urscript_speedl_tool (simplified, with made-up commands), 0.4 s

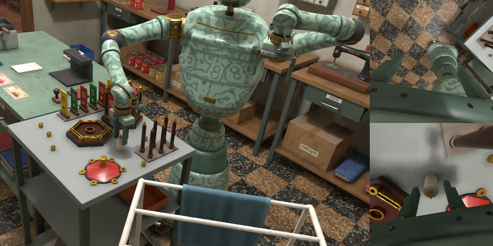R -157 795 1202, 0 100 0, 68 0 -74, 47. L 378 444 1201, 0 100 -1, -95 0 30, 110. Base. Camera 852, 7 50 87, 99 -13 0

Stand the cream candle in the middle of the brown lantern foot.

right: speedl(in_tool([0.002, 0.000, 0.002, 0.00, 0.00, 0.00]), a=5)
right: rq_move(217)
left: speedl(in_tool([0.000, 0.000, 0.000, 0.00, 0.00, 0.00]), a=5)
left: rq_move(0)
set_base([0.000, 0.000, 0.000])
